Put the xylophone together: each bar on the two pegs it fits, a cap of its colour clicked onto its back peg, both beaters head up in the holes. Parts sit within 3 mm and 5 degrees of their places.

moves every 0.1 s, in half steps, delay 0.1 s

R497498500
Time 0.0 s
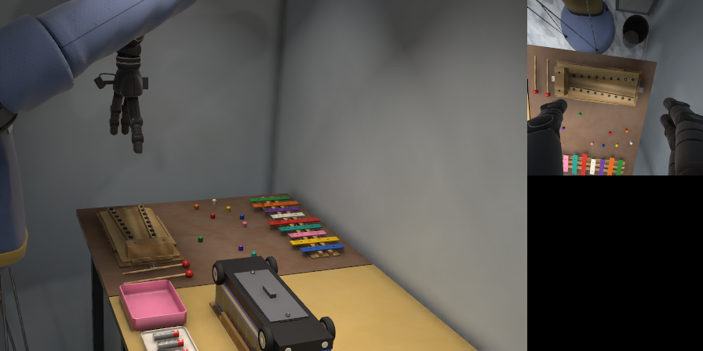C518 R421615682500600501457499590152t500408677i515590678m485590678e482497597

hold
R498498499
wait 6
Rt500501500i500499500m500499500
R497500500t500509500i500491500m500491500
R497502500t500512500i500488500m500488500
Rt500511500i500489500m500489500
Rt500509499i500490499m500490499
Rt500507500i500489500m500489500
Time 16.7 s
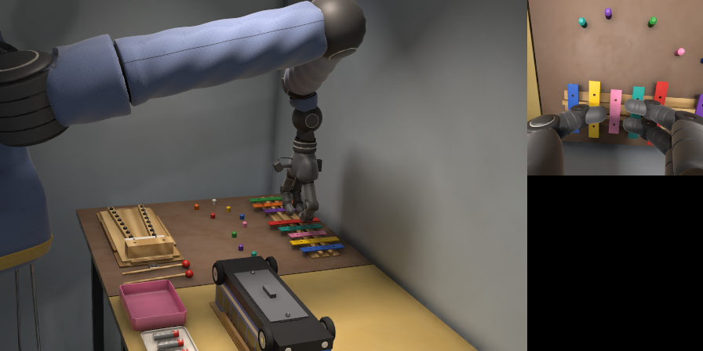C518 R537662674500600498465502594024t500476659i515523660m485523660e533528577

R517528508e511550499
R501518502502500499500e505530502
hold
hold
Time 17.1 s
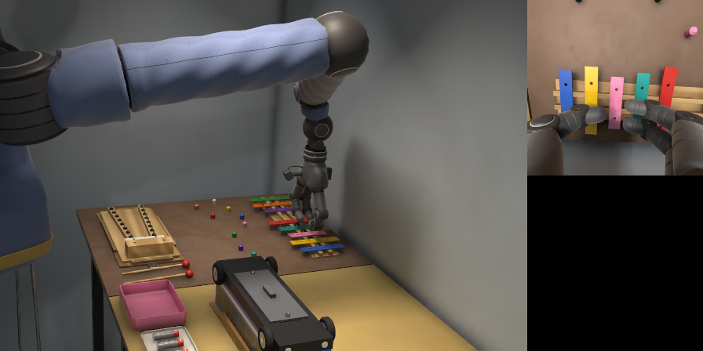C518 R541667676499600500465500594024t500476659i515523660m485523660e535536576

hold
hold
R498514501
R498530501
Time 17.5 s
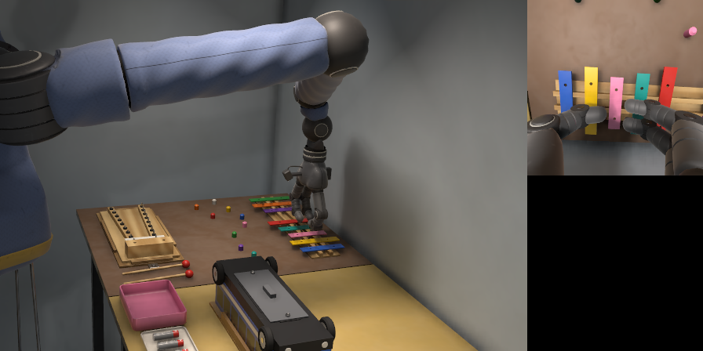C518 R541667676500600500465500594024t500476659i515523660m485523660e535536576

R498536501
R498528501t500505500i500495500m500495500
R497514499t500506500
Ri500495500m500494500
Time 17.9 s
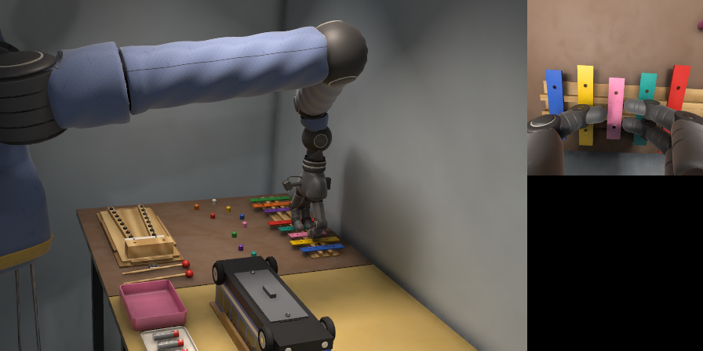C518 R541674676500600500465500594020t500478659i515521660m485521660e535540578

Rt500503500i500495500m500495500
Rt500499499i500499499m500499499
Rt500501497i500498498m500498498
R497496499
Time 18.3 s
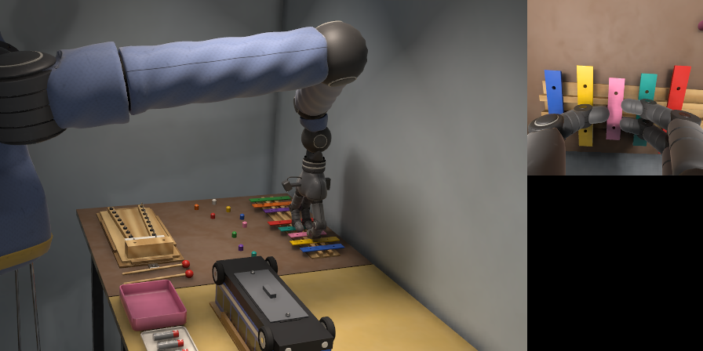C518 R541674676500600500465500594016t500480659i515518660m485518660e536541578

R497478499t500504498i500497499m500498499
R496456500m500497500e497480499
R491438500t500505499e496466495
R484432499i500496499m500496499
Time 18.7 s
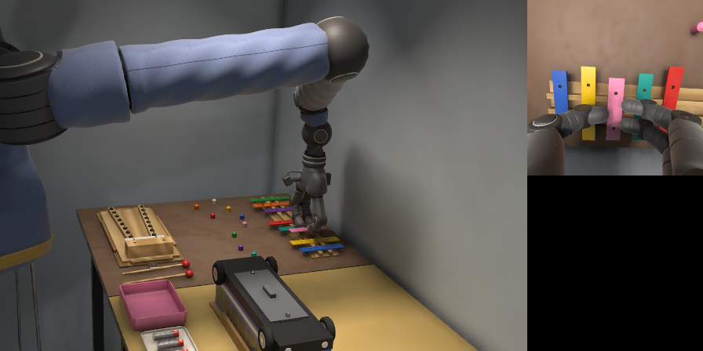C518 R541669676500600500465500594016t500480658i515518660m485518660e535538577

R464442494t500505498i500495498
R441458492497500499500t500506497m500495498
R411478488
R390490484496500500500t500507496i500494497m500494497e493492514
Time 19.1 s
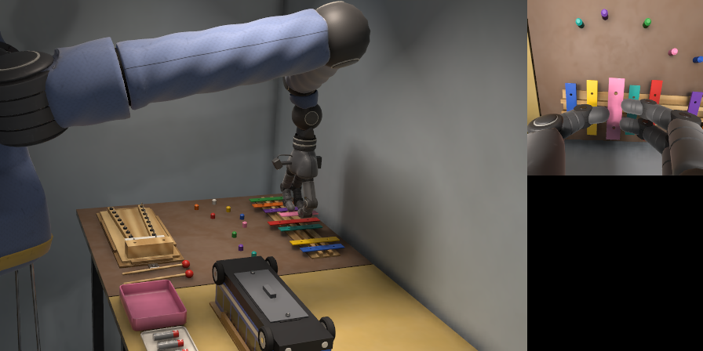C518 R532659674500600500465500594015t500480659i515518660m485518660e535532574

R375496480496500500500e490494522
R366496482495498498500e488496527
R363500479t500509496i500493497m500493497e486500533
R363500479496500500500
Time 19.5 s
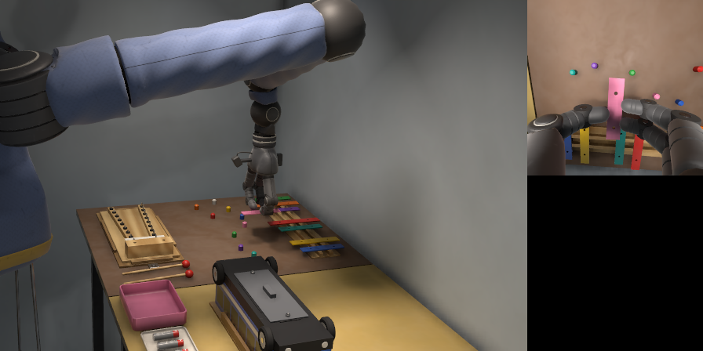C518 R506658671502600498465503594015t500480659i515518660m485518660e533529577

R363498479496500500500
R363500479e476506553
R364500481496498502500e473504556
R364498481496498500500e469504562
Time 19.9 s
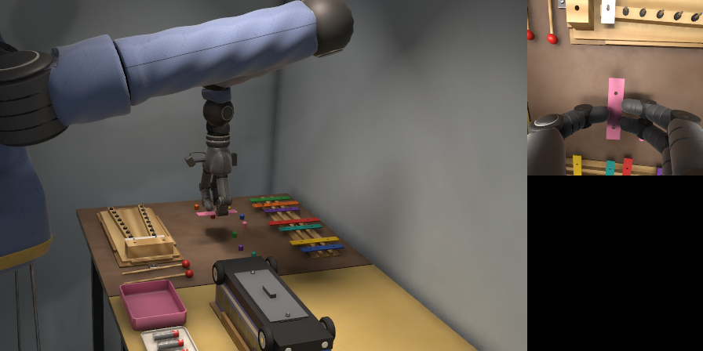C518 R477659666503600496465505593015t500480659i515518660m485518661e529529587

R368498481496500500500e464508567
R375498482496500500500e455486569
R394500485e447468566
R415500486e455476551
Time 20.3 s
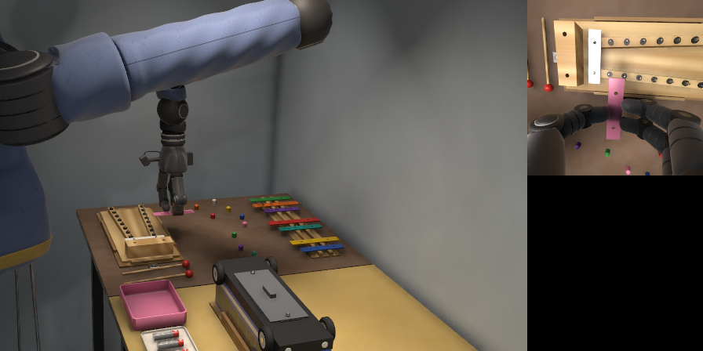C518 R454659663504600494464507593015t500480660i515518660m485518661e520528602

R445506490496500502500
R469512494
hold
hold
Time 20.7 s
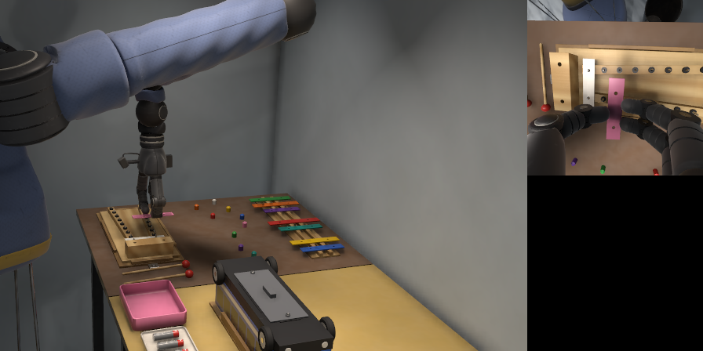C518 R440661661503600492464509593015t500480660i515518660m485518661e513525610

Rt500509494i500492497m500492496
R496498500
hold
hold
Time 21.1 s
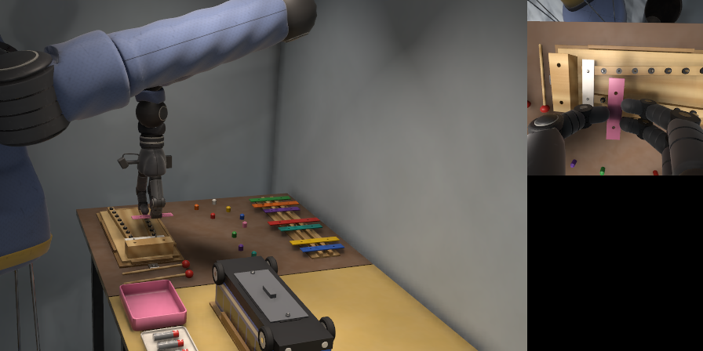C518 R440661661503600492464509593015t500480659i515518661m485518661e513526611

R492504486
R484510470
R477516460500498500500
R477518460
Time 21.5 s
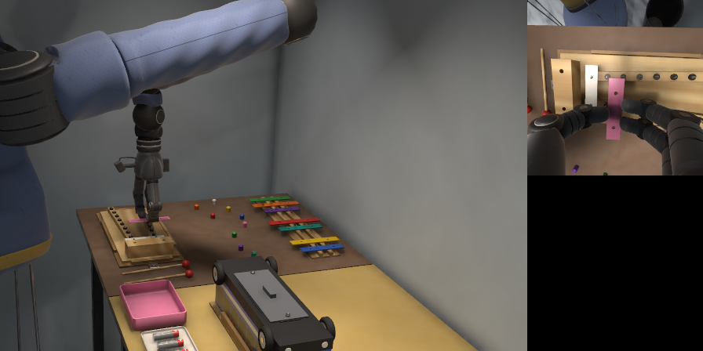C518 R438663657503600492464509593015t500480659i515518661m485518661e514527611

R482522471
R491524484e502516504
R495524494
R497518499
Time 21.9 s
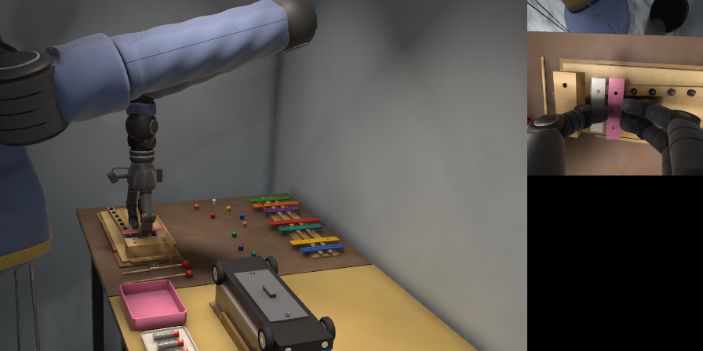C518 R436668652503600492463509593015t500480659i515518661m485518661e514531612

R498510501
R498502501
hold
hold
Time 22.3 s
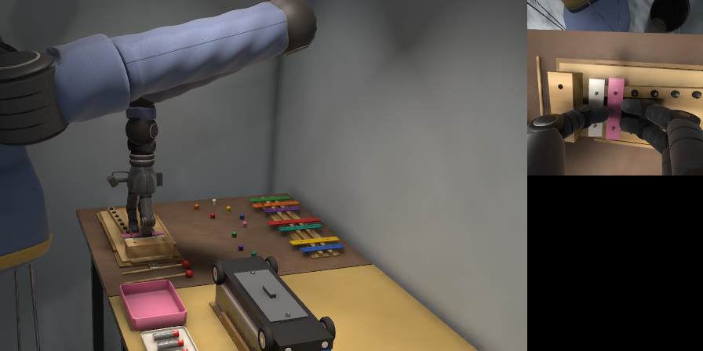C518 R436670652503600492464509593015t500480659i515517661m485517660e514532612

R498498501
hold
hold
hold
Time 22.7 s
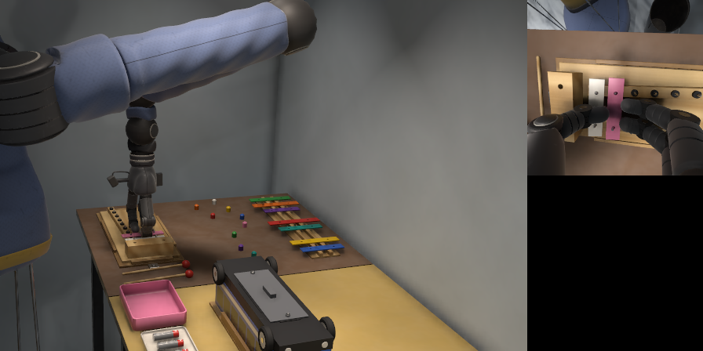C518 R436670652503600492464509593015t500480659i515517661m485517660e514532612

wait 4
Ri500493497m500493497
Rt500505498i500497499m500497499
Rt500499500i500501500m500501500
Rt500498500i500502500m500502500
R497498499t500497500i500503500m500503500
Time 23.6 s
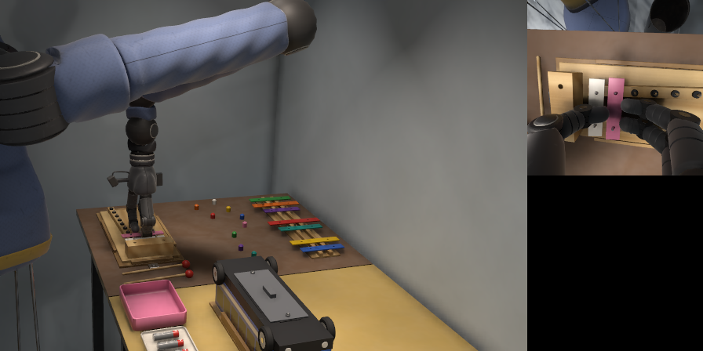C518 R436670652503600492464509593015t500480659i515517661m485517660e514532612

R497498499t500497500i500503500m500503500
Rt500497500
hold
Rt500498500i500501500m500501500
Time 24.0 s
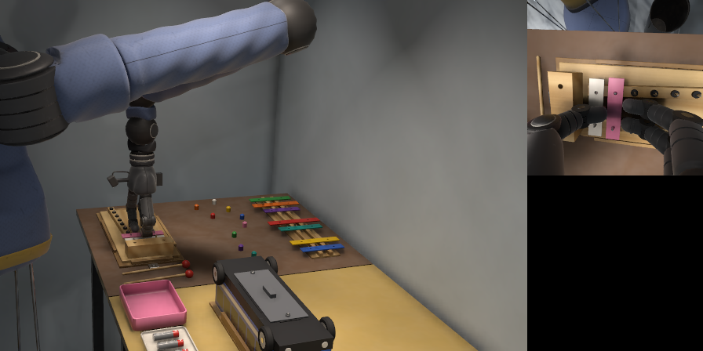C518 R436670652503600492463509593021t500477659i515520661m485520660e514532612

R497488499t500499500
R498472501
R518460516502500499500i500502500m500502500
R549458539
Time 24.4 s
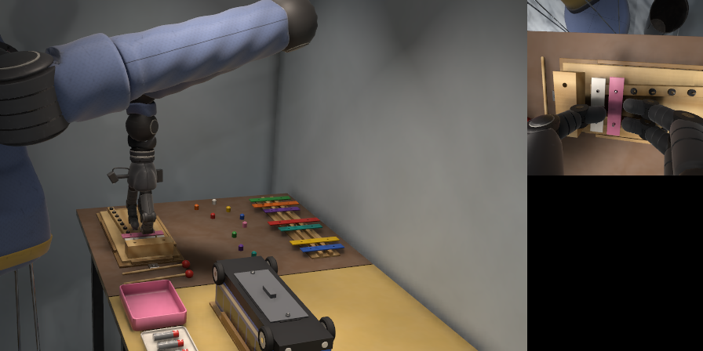C518 R436667652503600492463509593023t500475659i515521661m485521660e514531611

R576468560503500501500e520478462
R590484573t500501500e522488466
R598494576503502501500e518498472
R598498576e515504480
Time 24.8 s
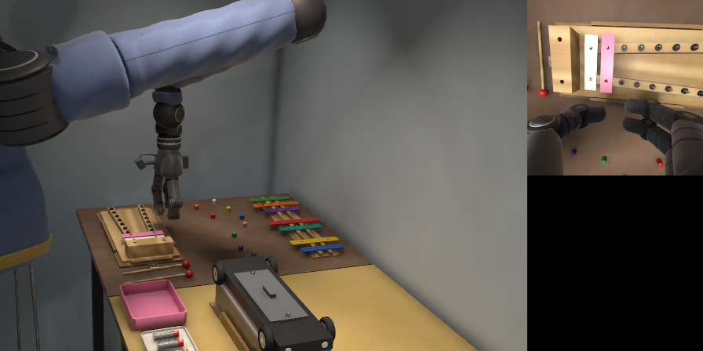C518 R453661665502600493463507593025t500476659i515523661m485523660e518526605

R598496574504500500500e509506487
R596496575504500500500e507506492
R598496576e504508498
R598498576504502498500e499510507
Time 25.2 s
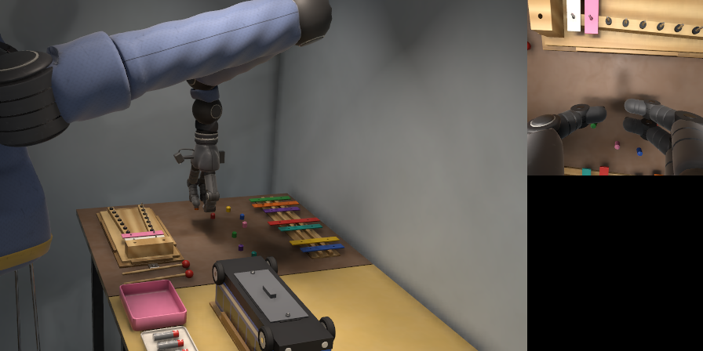C518 R475661681501600495464505593024t500476659i515523661m485523660e520526601

R597498577506502499500e496512511
R597496577e492514517
R598496574e487518526
R597496577504500498500e482518532
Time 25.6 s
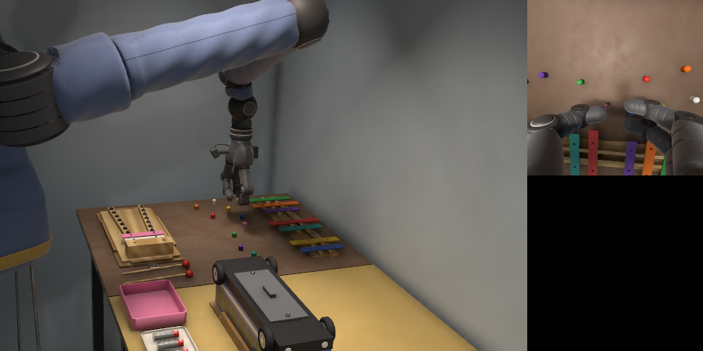C518 R496661697500600497465503594024t500476659i515523661m485523660e519528604

R595496578506500499500e478522539
R593496574e473526543
R582504564504502498500e472534546
R563516552504502498500e473536543
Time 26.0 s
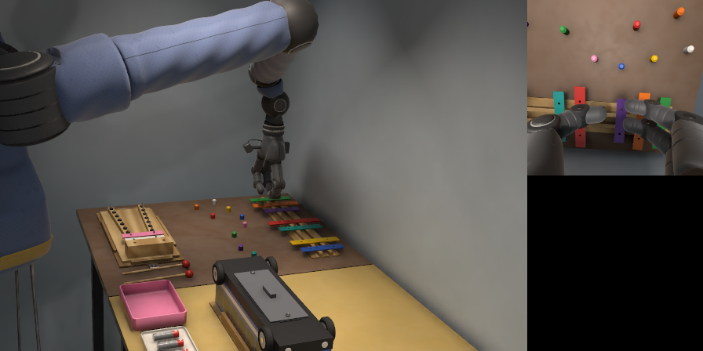C518 R517661713499600498465501594024t500476659i515523661m485523660e514531611

R540524535e480536533
R517526519
R502522505
hold
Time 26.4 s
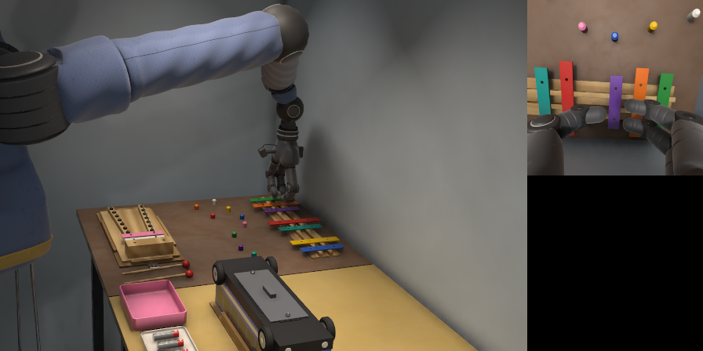C518 R525666719499600499465500594024t500476659i515523661m485523660e510537618

hold
hold
R497500499
R497514497
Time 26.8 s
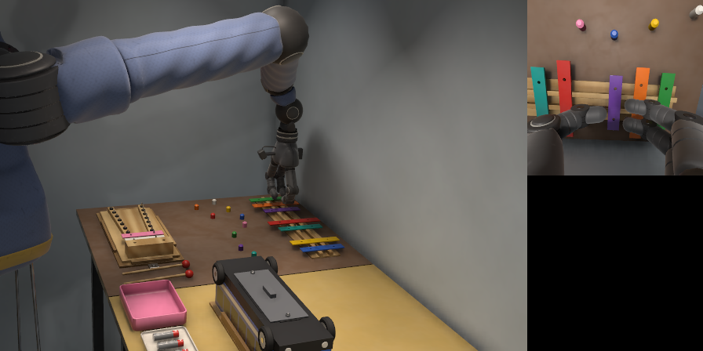C518 R525667719500600500466500594024t500476659i515523661m485523660e510538618

R498528496
R498534496
R497530499t500504500i500495500m500495500
R497516499t500505500i500494500
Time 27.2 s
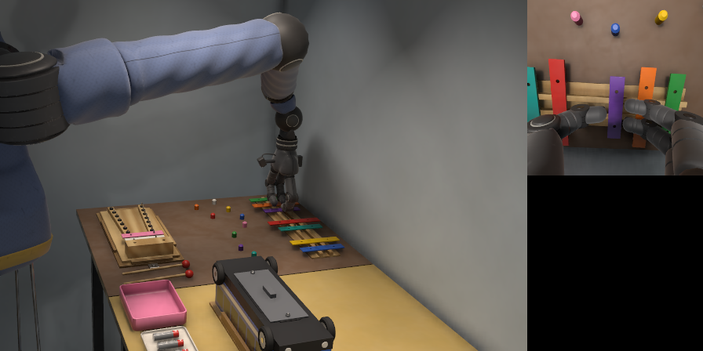C518 R525673719500600500466500594024t500476659i515523661m485523660e511542619

Rm500494500
R497500497t500504500i500495500m500495500
Rt500499499i500499499m500500499
Rt500502497i500497498m500498498
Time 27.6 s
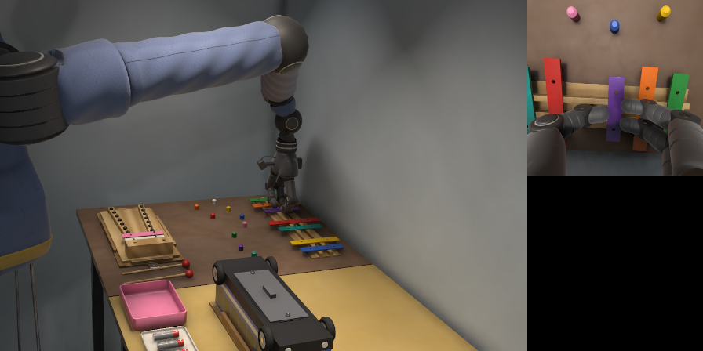C518 R525674719500600500466500594015t500480660i515518661m485518661e511543619

R497498497
R497478499t500503498i500497499m500497499
R497456499t500504499
R494438496i500496499
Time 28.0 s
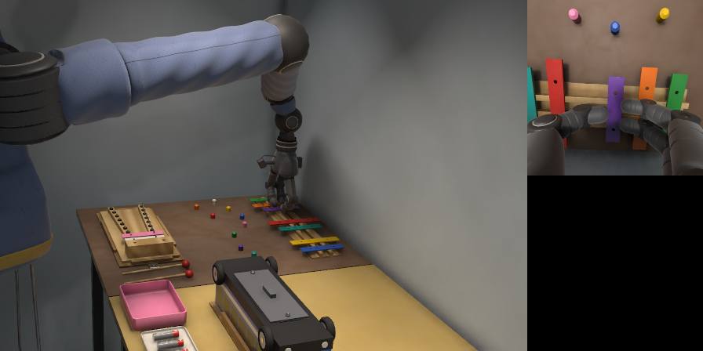C518 R525672719500600500466500594016t500479658i515517660m485518660e511543618

R485434491t500505498m500497499e499460492
R468442482
R447456471t500506497i500495498m500495499
R425476457497500499500
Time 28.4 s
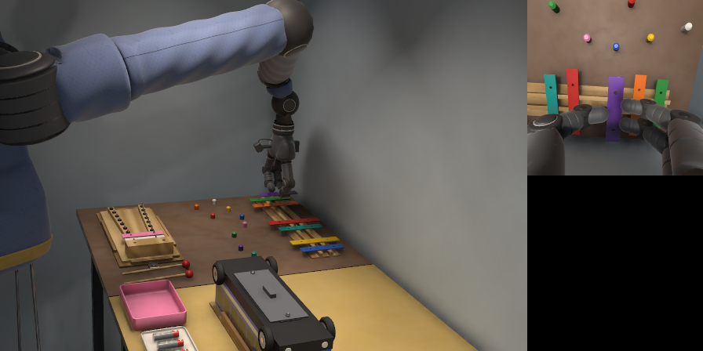C518 R521660716500600500466500594015t500480659i515517660m485518660e512533615

R407490446t500507496i500494497m500494498e515484475
R390498438497498499500e513484476
R385498431496498500500t500509496i500493497m500493497e512490479
R381496431e509492485
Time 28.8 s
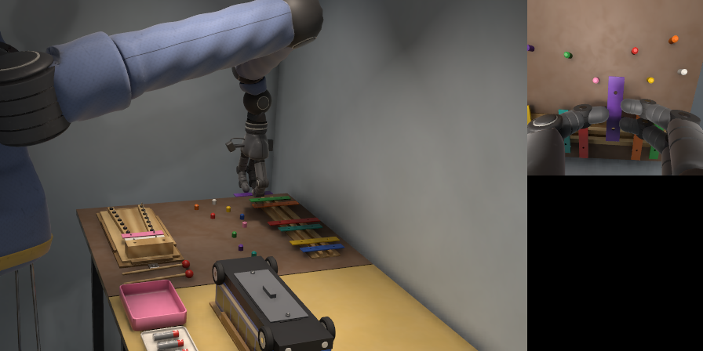C518 R501659704502600499465501594015t500480659i515517660m485517661e516528608

R381498431496500502500t500510495i500492496m500493496e507498490
R383500430496500500500e503500497
R381500431e499502503
R381500431e491504513
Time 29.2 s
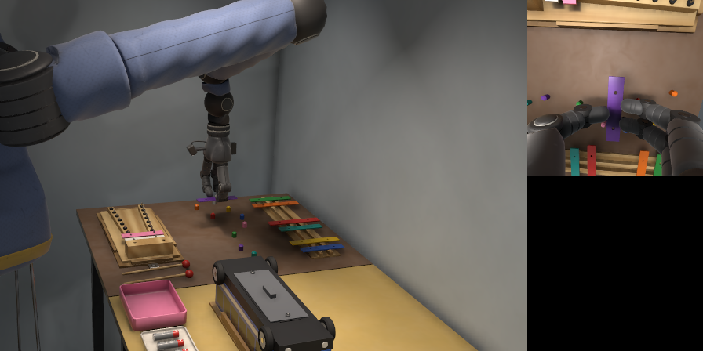C518 R476658690502600498465503594015t500480659i515517661m485517660e518526605

R381500431496498502500e490504516
R384500434494498501500e485508525
R392500437e480508529
R407500446e481506526
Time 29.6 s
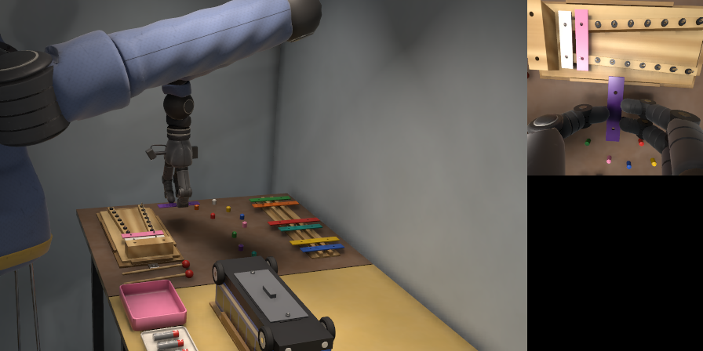C518 R452659676503600496464505593015t500480659i515517661m485517660e515525608

R425502457e484510523
R450508472e491512515
R471512485498500501500e494514511
hold
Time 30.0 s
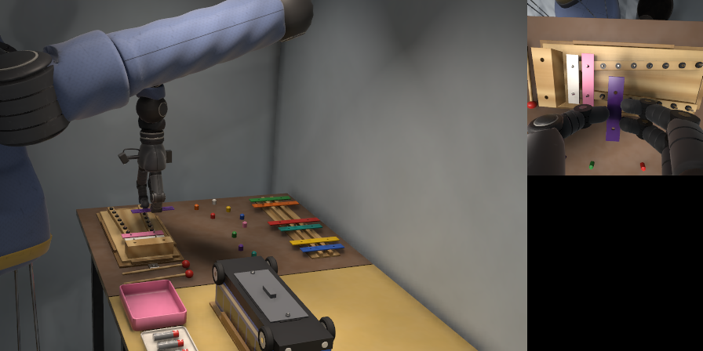C518 R439660668503600495464505593015t500480659i515517661m485517660e512526612

R496500500498500501500
hold
hold
R489504485
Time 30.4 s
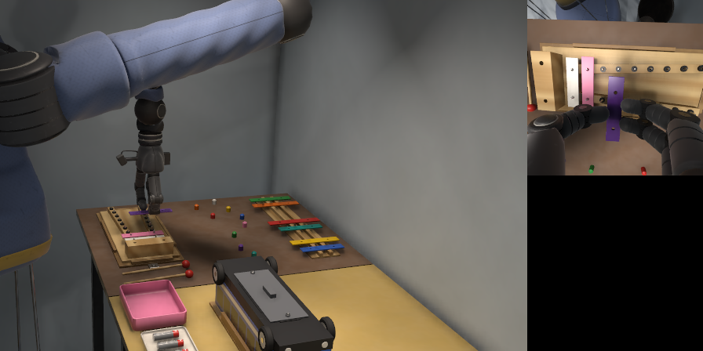C518 R438661668502600494464506593015t500480659i515517661m485517660e511527613

R480510470
R475516461
R475520459
R481524469
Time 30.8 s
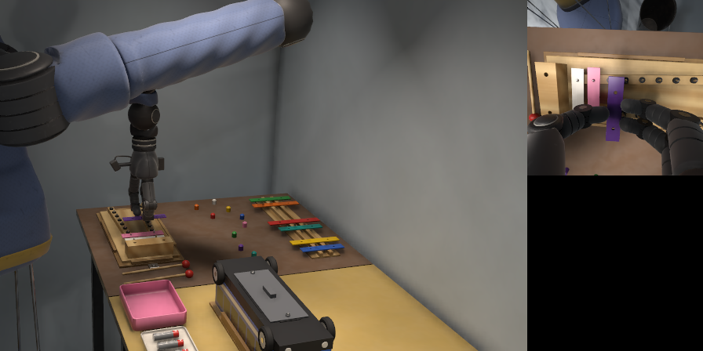C518 R434664662502600494464506593015t500480659i515517661m485517660e512529614

R488524483500498500500
R496522495e500516504
R497520499e500514504
R497512499
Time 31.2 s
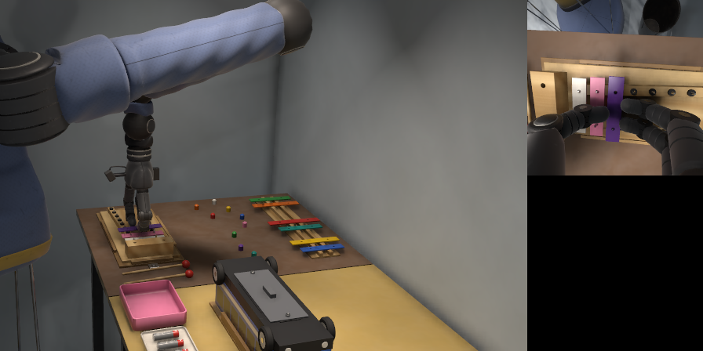C518 R433669659502600495463506593015t500480660i515517661m485517660e512533615

R497504499
hold
hold
R497498499
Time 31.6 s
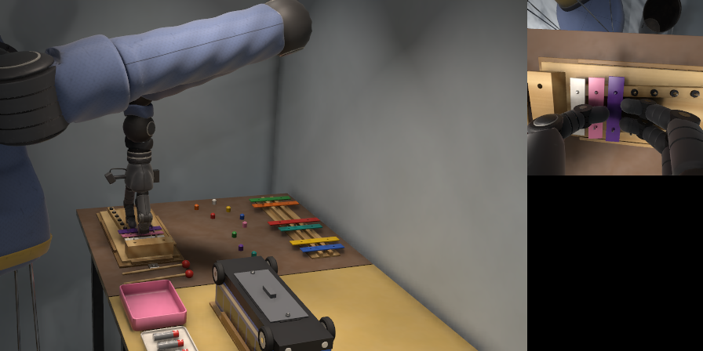C518 R433670658502600494463506593015t500480659i515517660m485517660e512534615

hold
hold
hold
hold
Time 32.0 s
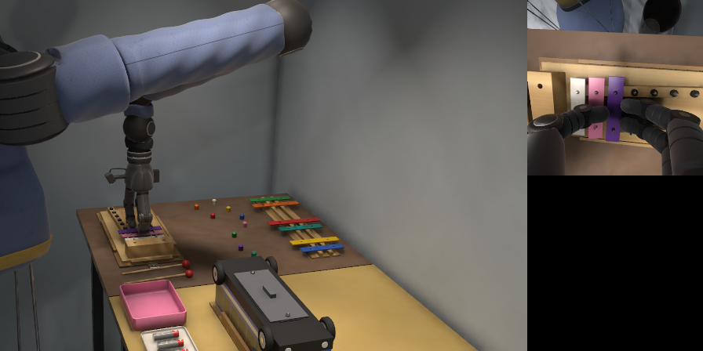C518 R433670658502600494463506593015t500480659i515517661m485517660e512534615

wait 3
Rt500507496i500494498m500495498
Rt500502499i500498499m500498499
Rt500499500i500501500m500501500
Rt500497500i500503500m500503500
Rt500496500i500504500m500504500
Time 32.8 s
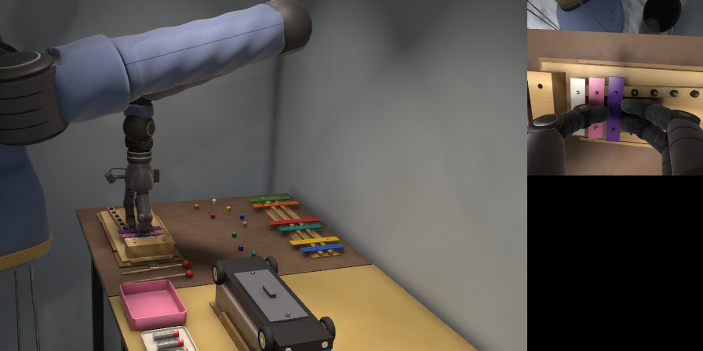C518 R433670658502600494463506593015t500480659i515517661m485518660e512534615

hold
hold
Rt500498501
R498494501
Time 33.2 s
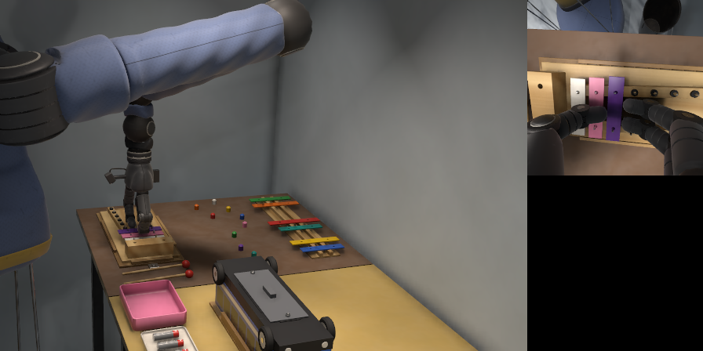C518 R433670658502600494463506593022t500477659i515521661m485521660e512534615

R500478500t500498501
R509464500t500498500i500502500m500501500
R546458499t500500499
R586464496i500501499e549470425
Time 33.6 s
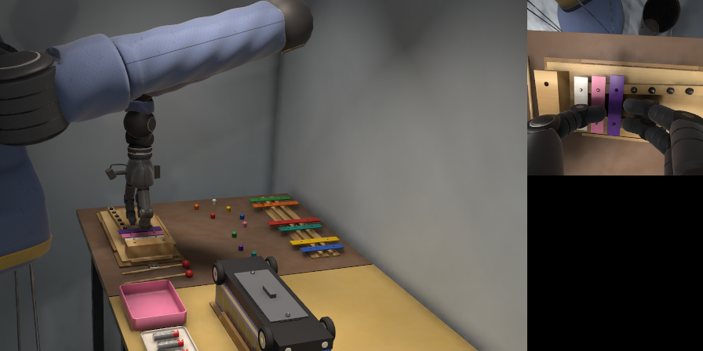C518 R434666658502600495463506593024t500475660i515522661m485521660e512531613

R614478494503502501500t500501499e559480407
R625490496e558494405
R628496497t500501500e553500410
R625498496500500500500e548502412
